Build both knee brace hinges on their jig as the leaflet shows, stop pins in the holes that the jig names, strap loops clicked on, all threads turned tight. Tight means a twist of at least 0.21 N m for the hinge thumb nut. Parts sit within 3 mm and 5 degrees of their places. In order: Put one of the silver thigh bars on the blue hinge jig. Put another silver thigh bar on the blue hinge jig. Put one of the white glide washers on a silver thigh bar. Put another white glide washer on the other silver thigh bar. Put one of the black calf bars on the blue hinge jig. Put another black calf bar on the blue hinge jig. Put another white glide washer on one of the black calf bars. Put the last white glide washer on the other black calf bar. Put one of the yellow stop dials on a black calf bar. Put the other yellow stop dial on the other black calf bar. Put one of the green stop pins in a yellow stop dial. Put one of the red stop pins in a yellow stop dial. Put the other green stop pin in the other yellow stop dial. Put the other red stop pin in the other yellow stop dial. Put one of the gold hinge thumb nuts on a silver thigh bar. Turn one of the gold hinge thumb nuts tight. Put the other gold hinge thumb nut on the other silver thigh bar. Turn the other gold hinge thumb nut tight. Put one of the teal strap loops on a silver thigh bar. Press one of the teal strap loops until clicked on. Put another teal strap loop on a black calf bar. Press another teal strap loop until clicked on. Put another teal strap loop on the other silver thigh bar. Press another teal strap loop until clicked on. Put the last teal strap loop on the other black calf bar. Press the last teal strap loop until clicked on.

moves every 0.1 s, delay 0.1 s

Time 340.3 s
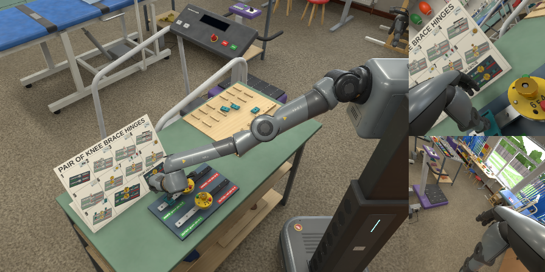C544 R708667575499600500534500594096t517487622i529606623m506607625r482607621e780634519 L457770450493600506571509430063t517494624i527414625m506414625r487460566e549688452

L505524498504500503500
L505525498
L505525498t498495500
hold
hold
hold
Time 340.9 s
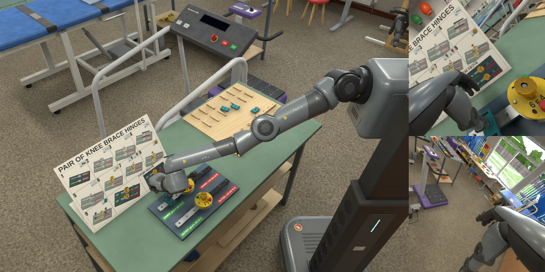C544 R708667575499600500534500594096t517487622i529606623m506607625r482607621e780634519 L457770450493600507571510430062t517493624i527414625m506414625r487460566e549688452

L504524500
L504524503503501501500e510514493
L504523509503502500500t499496500e512519491
L505521514502504498500e512518494
L505519519501504497500e511518495
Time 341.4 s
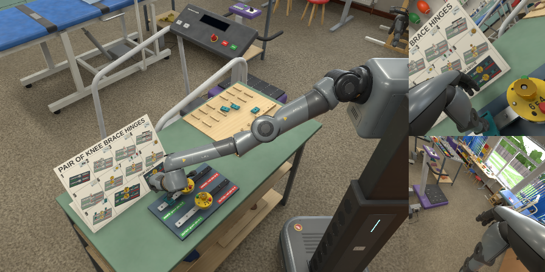C544 R708667575499600500534500594096t517487622i529606623m506607625r482607621e780634519 L457770450494600506571508430064t514495624i527414625m506414625r487460566e550689451

L505516526501504496500t507490501e511517497
R496499501 L507513534500504495500t510487501e510517499
L509509542499504494500t514484501e511518501
L511504545497504494500t509489501e511517501
L512495546494504494500t501502500e510513501
